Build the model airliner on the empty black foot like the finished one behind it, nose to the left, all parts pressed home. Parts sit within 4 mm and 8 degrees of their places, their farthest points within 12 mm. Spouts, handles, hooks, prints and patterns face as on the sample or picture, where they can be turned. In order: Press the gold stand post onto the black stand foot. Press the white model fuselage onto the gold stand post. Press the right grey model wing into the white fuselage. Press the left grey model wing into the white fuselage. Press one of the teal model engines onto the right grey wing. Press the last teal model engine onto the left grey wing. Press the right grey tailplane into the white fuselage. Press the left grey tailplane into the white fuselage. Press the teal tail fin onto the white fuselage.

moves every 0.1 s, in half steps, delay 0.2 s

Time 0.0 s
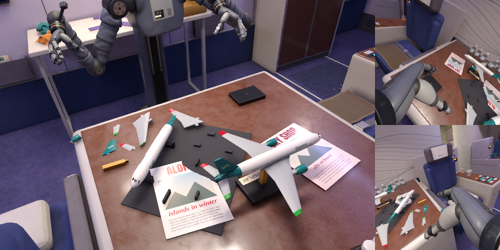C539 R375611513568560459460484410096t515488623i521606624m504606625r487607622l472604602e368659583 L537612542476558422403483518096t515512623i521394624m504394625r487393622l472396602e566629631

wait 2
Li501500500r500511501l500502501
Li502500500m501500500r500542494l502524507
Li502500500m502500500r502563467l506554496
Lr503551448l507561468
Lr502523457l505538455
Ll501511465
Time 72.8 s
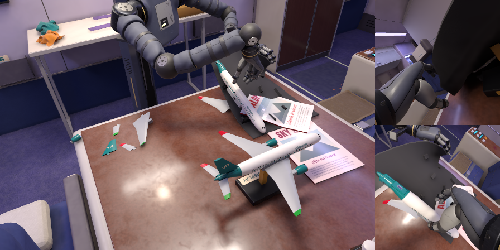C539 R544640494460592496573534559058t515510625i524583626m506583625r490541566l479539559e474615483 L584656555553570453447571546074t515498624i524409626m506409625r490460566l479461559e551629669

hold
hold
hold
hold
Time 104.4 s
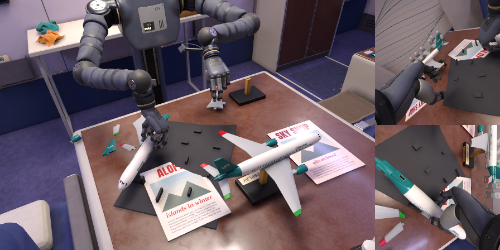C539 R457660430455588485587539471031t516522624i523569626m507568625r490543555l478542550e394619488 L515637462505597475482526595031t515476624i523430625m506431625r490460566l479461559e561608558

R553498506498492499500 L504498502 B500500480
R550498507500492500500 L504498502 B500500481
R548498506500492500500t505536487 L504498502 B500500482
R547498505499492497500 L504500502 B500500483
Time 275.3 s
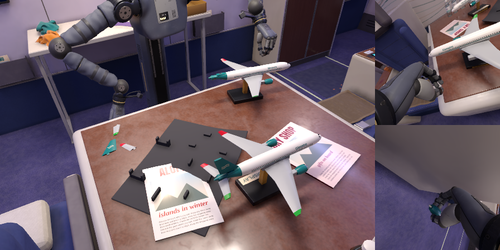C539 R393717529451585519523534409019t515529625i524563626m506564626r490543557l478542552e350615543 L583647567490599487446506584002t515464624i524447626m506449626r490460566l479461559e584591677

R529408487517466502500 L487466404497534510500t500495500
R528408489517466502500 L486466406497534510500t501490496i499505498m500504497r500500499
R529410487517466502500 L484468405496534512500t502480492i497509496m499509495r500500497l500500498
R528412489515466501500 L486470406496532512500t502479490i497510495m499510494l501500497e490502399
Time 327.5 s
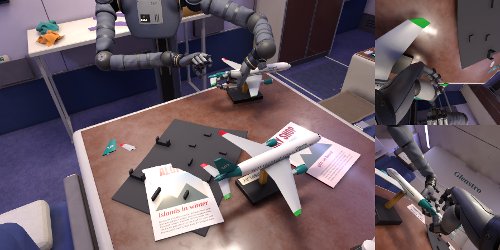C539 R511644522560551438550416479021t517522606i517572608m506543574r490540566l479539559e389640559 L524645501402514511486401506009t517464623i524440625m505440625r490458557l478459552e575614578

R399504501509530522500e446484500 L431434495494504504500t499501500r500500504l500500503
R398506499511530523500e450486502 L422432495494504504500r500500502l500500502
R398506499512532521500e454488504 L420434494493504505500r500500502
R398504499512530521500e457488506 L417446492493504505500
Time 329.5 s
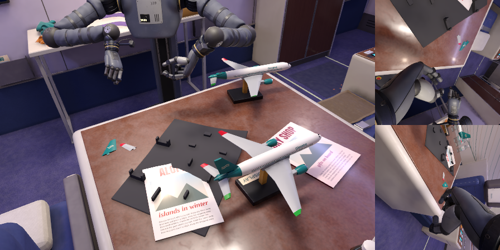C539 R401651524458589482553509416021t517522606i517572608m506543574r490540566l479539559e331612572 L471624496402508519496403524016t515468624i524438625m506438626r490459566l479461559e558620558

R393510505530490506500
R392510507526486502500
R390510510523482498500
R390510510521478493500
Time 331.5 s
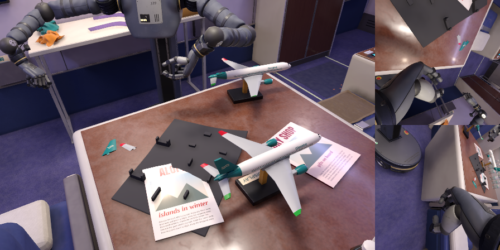C539 R310661536481597483598518491021t517522606i517572608m506543574r490540566l479539559e309596618 L470624496402508519496403524016t515468624i524438625m506438626r490459566l479461559e558620558

hold
B501500500
B509500500
B524500500
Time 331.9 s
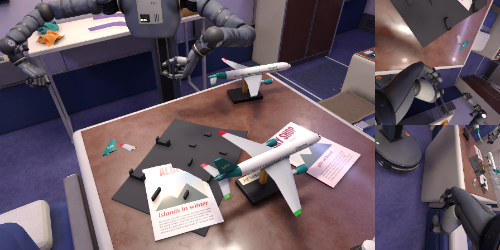C539 R310661536481597483598517493021t517522606i517572608m506543574r490540566l479539559e309596617 L471624496402508519496403524016t515468624i524438625m506438626r490459566l479461559e558620558

B539500500
B549500500
B550500500
B544500500
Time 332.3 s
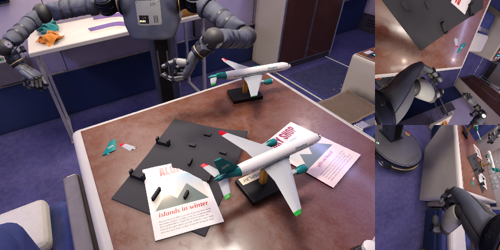C539 R309661528481597482598518492021t517522606i517572608m506543574r490540566l479539559e308596609 L470623488402509519496403524016t515468624i524438625m506438626r490459566l479461559e557620549

B531500500
B515500500
B503500504
B498500513
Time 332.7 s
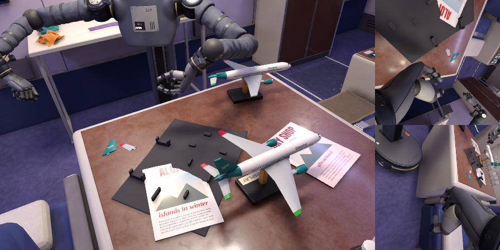C539 R307662508481597483598518493021t517522606i517572608m506543574r490540566l479539559e306596590 L468624468402508519496403523016t515468624i524438625m506438626r490459566l479461559e555620531

B499500526
R504500497 L504502497 B500500537
B500500547
R504500497 B500500555
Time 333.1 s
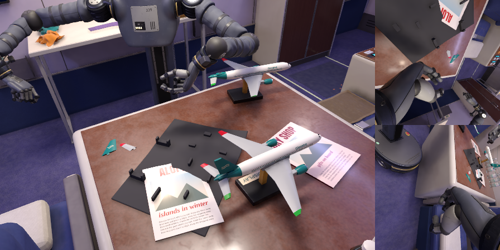C539 R310661503482597482598517496021t517522606i517572608m506543574r490540566l479539559e307596584 L472623470402509516495403524016t515468624i524438625m506438626r490459566l479461559e558620534

L503498504 B500500563
B500500569
R501500498 B500500574
B500500578
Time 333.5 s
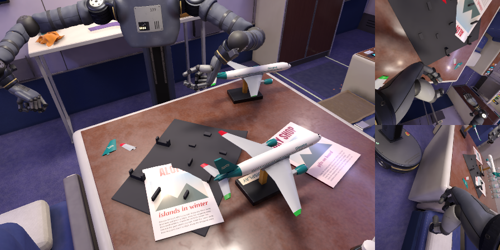C539 R329661483485597480598518512021t517522606i517572608m506543574r490540566l479539559e312596562 L494624475400509500492403523016t515468624i524438625m506438626r490459566l479461559e568620553

B500500580
B500500581
B500500580
B500500578
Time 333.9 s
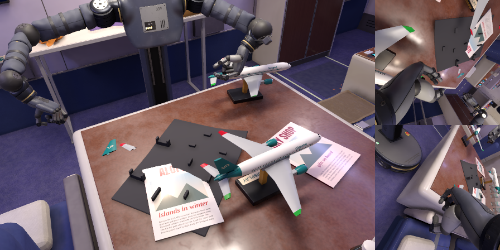C539 R361661459490597477593518534021t517522606i517572608m506543574r490540566l479539559e326596533 L523624489403508477487403520016t515468624i524438625m506438626r490459566l479461559e577620582

B500500573
B500500568
B500500561
B500500553
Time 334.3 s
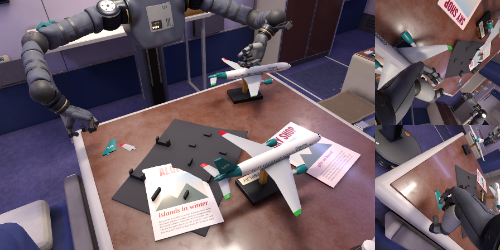C539 R397661443496597475582518554021t517522606i517572608m506543574r490540566l479539559e347596507 L549624510411508455483403517016t515468624i524438625m506438626r490459566l479461559e579620613

B500500544
R497500501 B500500534
B500500524
L498498499 B500500512
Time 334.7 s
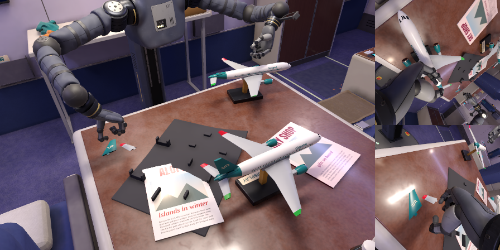C539 R424661437500597475572518567021t517522606i517572608m506543574r490540566l479539559e364596492 L563624528419508442480403514016t515468624i524438625m506438626r490459566l479461559e577620635

R496500500 L497498496
L497500496
hold
hold
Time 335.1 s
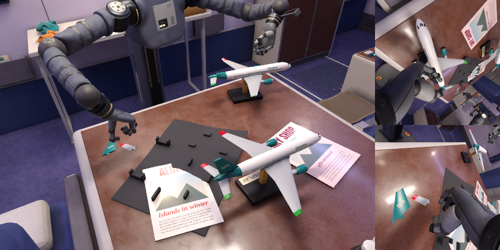C539 R432661437501597475569518570021t517522606i517572608m506543574r490540566l479539559e369596489 L566624534422508438479403513016t515468624i524438625m506438626r490459566l479461559e575620640

hold
R501504503503498499500
R502510505506496501500
R502516510511492501500
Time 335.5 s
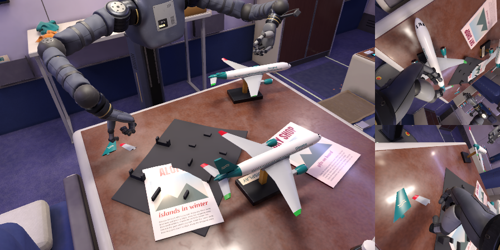C539 R431661437501597475569518570021t517522606i517572608m506543574r490540566l479539559e369596489 L566624533422508438479403513016t515468624i524438625m506438626r490459566l479461559e575620640

R505522513516488499500
R505528516521486499500
R505530518521484502500
R505530518520484501500
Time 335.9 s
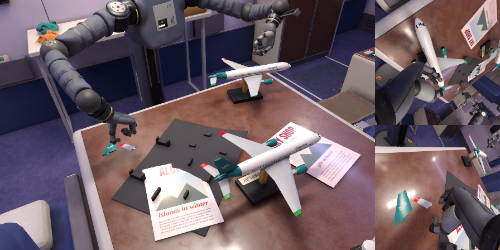C539 R432665439502598482565512575021t517522606i517572608m506543574r490540566l479539559e372598487 L566624533422508438479403513016t515468624i524438625m506438626r490459566l479461559e575620640

R504526515518486500500
R503518513513490500500
R503512508509494500500
hold
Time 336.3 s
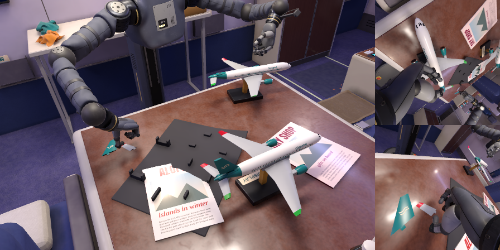C539 R433671443503600497556500583021t517522606i517572608m506543574r490540566l479539559e379603484 L566624533422508438479403513016t515468624i524438625m506438626r490459566l479461559e575620640

hold
hold
R498504499
R498510499499500502500
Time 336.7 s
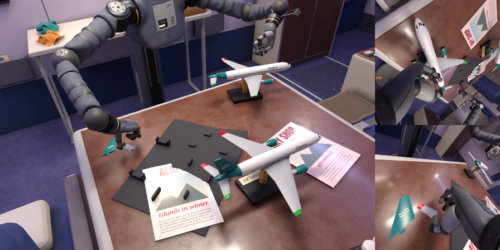C539 R433673444503600502554497584021t517522606i517572608m506543574r490540566l479539559e381605483 L566624533422508438479403513016t515468624i524438625m506438626r490459566l479461559e575620640

R500516500501500503500
R500520500
R500524500
R500524500
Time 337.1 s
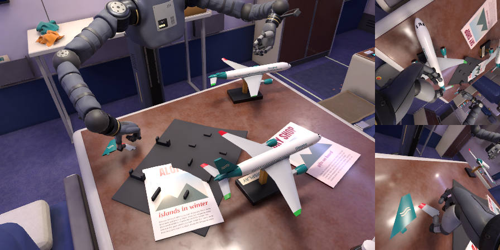C539 R433675444502600502554497584021t517522606i517572608m506543574r490540566l479539559e382606483 L566624533422508438479403513016t515468624i524438625m506438626r490459566l479461559e575620640

R500520500
R500516500
R500512500
R500508500
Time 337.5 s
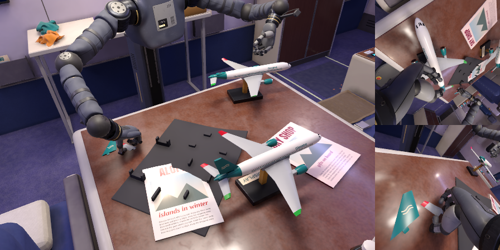C539 R433680444502600502554497584021t517522606i517572608m506543574r490540566l479539559e383608483 L566624533422508438479403513016t515468624i524438625m506438626r490459566l479461559e575620640

hold
Rt500500501
hold
hold
Rt500505501i500495501
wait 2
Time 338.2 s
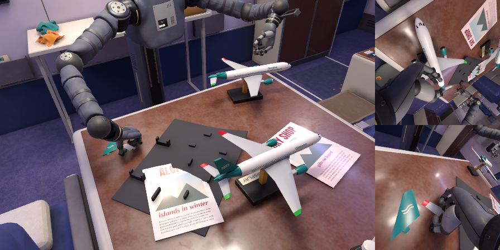C539 R433680444502600502554498584021t517522606i517572607m506543574r490540566l479539559e384608483 L566624533422508438479403513016t515468624i524438625m506438626r490459566l479461559e575620640

Ri501495500
Ri501495500
Rt501502500i501495500
Rt501503500i501495500
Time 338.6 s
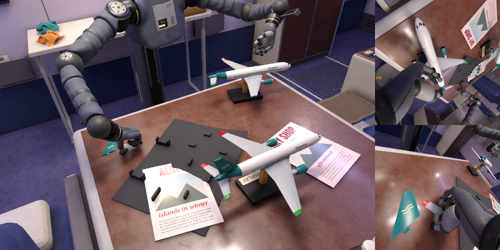C539 R433680444502600502554498584013t517526606i518566608m506543574r490540566l479539559e384608483 L566624533422508438479403513016t515468624i524438625m506438626r490459566l479461559e575620640

Rt501500500i500499500
Rt500503499i500497498m500500498r500501498l500501499
Rm500500497r500500497l501500497
R499506502t500504499i500495498m500500497r500500497l501501497
Rt500503499m500500497r500500497
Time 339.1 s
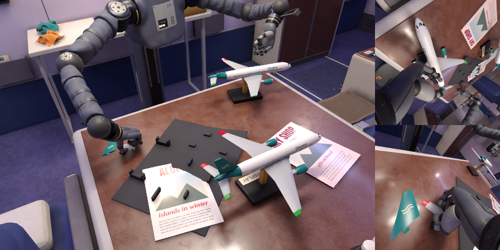C539 R433680444502600502554498584012t517527606i518564608m506543574r490540565l478539559e384608483 L566624533422508438479403513016t515468624i524438625m506438626r490459566l479461559e575620640

Rm500500497r500500497l500500498
Rm500500497r500500497l500500498
hold
Rm500500497r500501498l500501498
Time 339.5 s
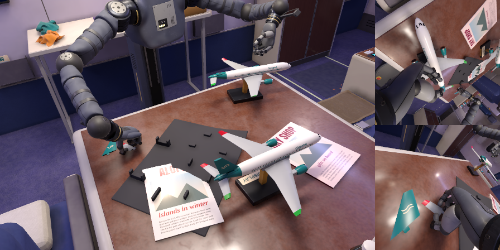C539 R433680444502600501554498584012t517528606i518565608m506543569r490540562l479540556e384608483 L566624533422508438479403513016t515468624i524438625m506438626r490459566l479461559e575620640

hold
hold
R499504502m500501498r500501499l500501499
R499500502
R499494502
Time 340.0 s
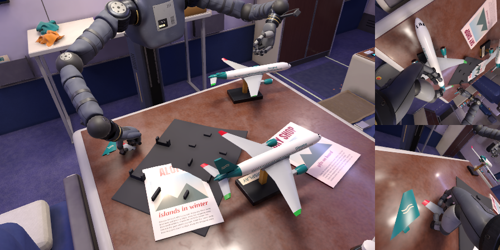C539 R433680444502600501554498584012t517528606i518565608m506544566r490541559l478540553e384608483 L566624533422508438479403513016t515468624i524438625m506438626r490459566l479461559e575620640

R499484502
R500474500
R502470501
R500468500
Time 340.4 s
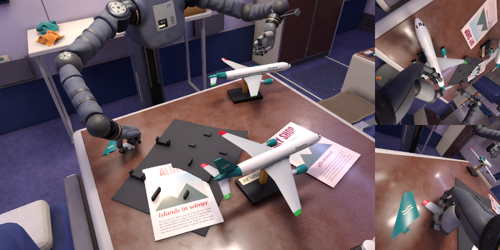C539 R433678444502600502554497584012t517528607i518564608m506545564r490542558l478541552e383608483 L566624533422508438479403513016t515468624i524438625m506438626r490459566l479461559e575620640

R500472500
R500480500
R500490500
R500496500
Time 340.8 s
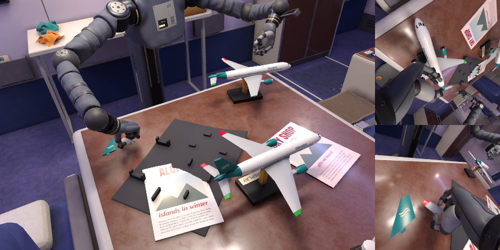C539 R433672444502600502554497584012t517528607i518564608m506545564r490542558l478541552e381605483 L566624533422508438479403513016t515468624i524438625m506438626r490459566l479461559e575620640

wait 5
R501500503
hold
R500500500
hold
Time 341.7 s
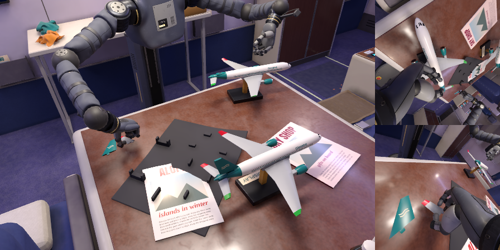C539 R433671444502600502554497584012t517528607i518564608m506545564r490542558l478541552e381605483 L566624533422508438479403513016t515468624i524438625m506438626r490459566l479461559e575620640

R502498501t498503498r499501499 L498500499
R512490504498502499500 L492498489
R524480505497506496500 L482496478498502499500
R543466508496512494500 L469492458495504497500
R562454511494518490500 L458490441493506496500
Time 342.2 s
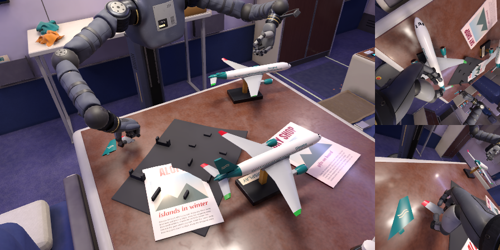C539 R434671445502600501555498584012t516528607i517564608m506545564r490542557l478541552e381605483 L565624532422508438479403513016t515468624i524438625m506438626r490459566l479461559e575621639

R575442515492522489500e488476501 L446488429493506496500
R581436516492524489500 L441488421492506498500
R585434518493524488500 L440486419490506497500
R585436518491524487500 L440488419491506496500
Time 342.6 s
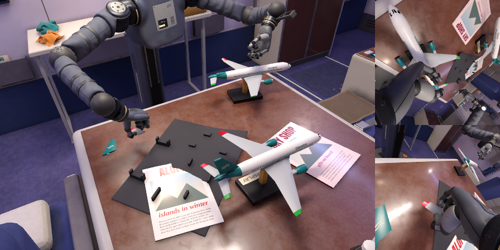C539 R446661447508600496564498577012t516528607i517564608m506545564r490543557l478541552e378601484 L557622521420508441478404518016t515468624i524438625m506438626r490459566l479461559e575622628

R586436516491524487500 L440488419491506496500
R586436516491524487500 L439488421491506496500
R588434517491524487500 L439488421490506497500
R585434518492524489500 L441486421492506498500
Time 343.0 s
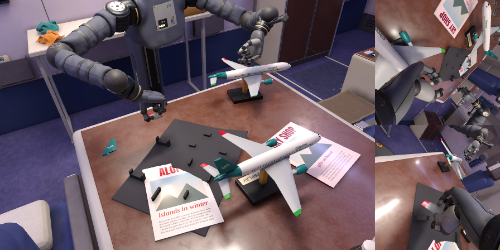C539 R465647450515598488577496564012t516528607i517564608m506545564r490543557l478541552e378599484 L544619503417506445477406525016t515468624i524438625m506438626r490459566l479461559e571623611

R585434518492524489500 L442486420493506496500
R585436518491524487500 L441488421491506496500e467478428
R585436518491524487500 L443490430493504496500
R585436518491524487500e546482480 L449492441495502497500
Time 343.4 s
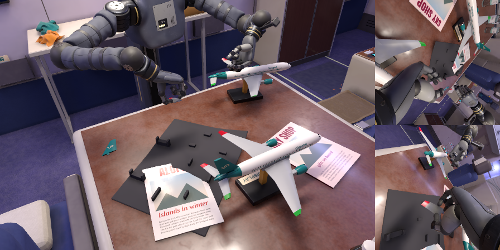C539 R484633453520596479586493550012t516528607i517564608m506545564r490543557l478541552e384598481 L531616486414505449476408532016t515468624i524438625m506438626r490459566l479461559e565621594

R581440518492522489500e550480480 L456494458496502498500
R571446515492520489500e553488484 L467498472
R553460511495514493500e537494489 L478498485
R532476507496510494500 L486500493
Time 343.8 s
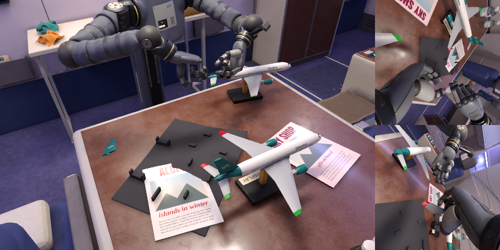C539 R502620457524592469593488535012t516528607i517564608m506545564r490543557l478541552e394595477 L520615473413504452475410537016t515468624i524438625m506438626r490459566l479461559e558618582

R514488503 L493502496
hold
R500500500
hold
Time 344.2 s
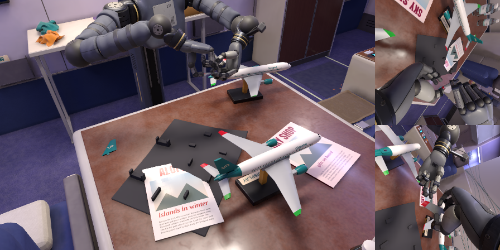C539 R510613458525590464595485528012t516528607i517564608m506545564r490543557l478541552e400594475 L516615470413504451475411537016t515468624i524438625m506438626r490459566l479461559e556617580

hold
hold
hold
L502500501
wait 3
L496502500497496501500
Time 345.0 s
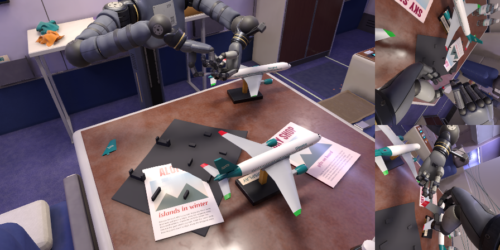C539 R510613458525590464595484528012t516528607i517564608m506545564r490543557l478541552e400594475 L516615470413504451475411537016t515468624i524438625m506438626r490459566l479461559e556617580

L490504497492494503500
L483504494492494503500
L480502490495494502500
L477502488
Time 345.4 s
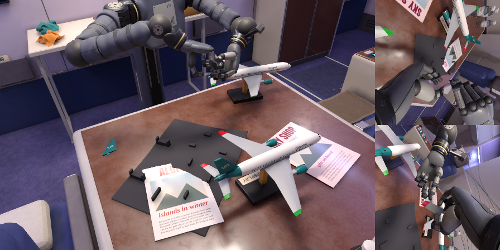C539 R510613458525590464595484528012t516528607i517564608m506545564r490543557l478541552e400594475 L515615470414501449475412539016t515468624i524438625m506438626r490459566l479461559e556619581

L478502489
L482500491
L488498492
Rt501503498i501495498
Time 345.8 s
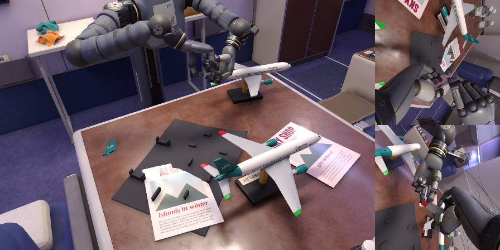C539 R510613458525590464595484528012t516528607i517564608m506545564r490543557l478541552e400594475 L511616467415500447475412540016t515468624i524438625m506438626r490459566l479461559e554620579

L498500499
hold
hold
Lt500497500i500504500m500505499
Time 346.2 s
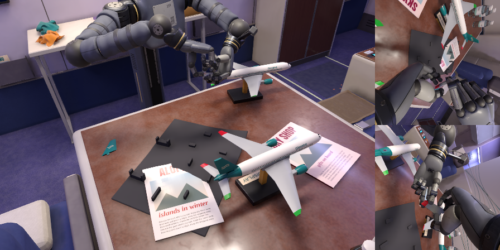C539 R510613458525590464595484528012t517528607i518565608m506545564r490543557l478541552e400594475 L510616467415500447475412540016t515468624i524438625m506438626r490459566l479461559e553620578

Lt500496500i500505500m500506499
Li500505500
Lt500496500i500506500m500504500
Li500505500m500504501
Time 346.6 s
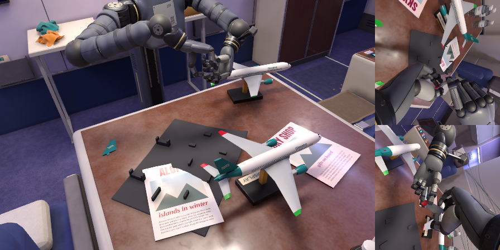C539 R510613458525590464595484528012t517528607i518565608m506545564r490543557l478541552e400594475 L510616467415500447475412540009t515466624i524442626m506442625r490459566l479461559e553620578

Lt500497500i499506499m500504500
Lt500496500i499502500m500505500
Lt500496499i499503499m500502499
Lt501489496i498506497m499504497r500500498l500500498
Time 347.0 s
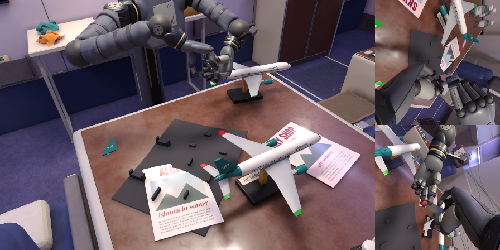C539 R510613458525590464595484528012t517528607i518565608m506545564r490543557l478541552e400594475 L510616467415500447475412540002t515463624i524447626m506447625r490459566l479461559e553620578

Lt502482493i498510496m499507495r500500497
Lt502481492i498510496m499508495l501500497
Lr500500497
Li497510496r500500497l501499498
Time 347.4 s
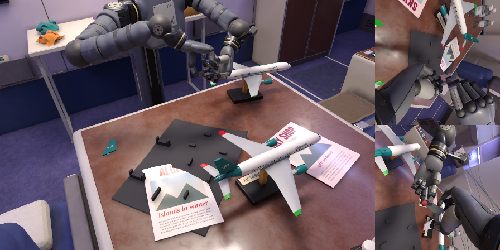C539 R510613458525590464595484528012t517528607i518565608m506545564r490543557l478541552e400594475 L510616467415500447475412540000t515461624i524447625m506448624r490459563l479461558e553620578

Lm500508496l500500498
Lr500500497l500500498
hold
Lr500499497l500499498
Rt499502498i501496498
Rt499501500i500499500
Rt500499500i500501500 Lt501483493r500499498l500499498
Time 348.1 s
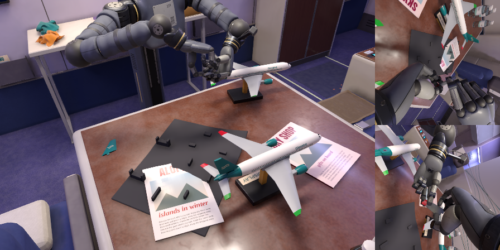C539 R510613458525590464595484528012t517528607i518565608m506545564r490543557l478541552e400594475 L510616467415500447475412540000t515461624i523447625m507448624r490459559l479460553e553620578

Rt500497500i500502500
Rt500496500i500505500m500500501
Rt500495500i499506499m500499504r500500502l500500502
Rm500499507r501497504l501497503
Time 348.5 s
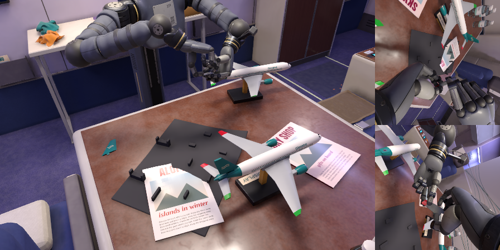C539 R510613458525590464595484528013t517527607i518566608m506545564r490543557l478541552e400594475 L510616467415500447475412540000t515461624i523447625m507448624r490458556l478459551e553620578

Rm500499507r501497504l501498504
Rm500500505r500498504l500499502
R499498502m500500503l500500502
R499496502r500500502l500500502
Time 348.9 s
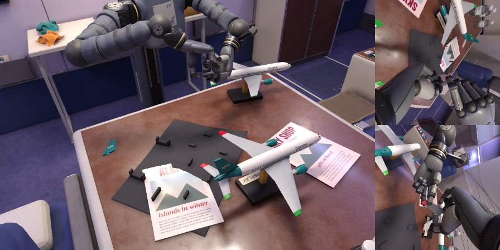C539 R510613458525590464595484528020t517522607i517571608m506543571r490540561l479539555e400594475 L510616467415500447475412540000t515461624i523447625m507448624r490458556l478459551e553620578

R498490504m500500501r500500502
R496484507r500500502l501500502
R493476510
R491468513r500501501
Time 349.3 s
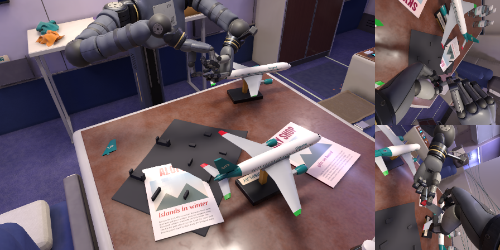C539 R510613459525590464595484528020t517522607i517571607m506543574r490540564l478539558e400594475 L510616467415500447475412540000t515461624i523447625m507448624r490458556l478459551e553620578

R490464515r500501501l500500501
R491464513
R492472512
R496482509
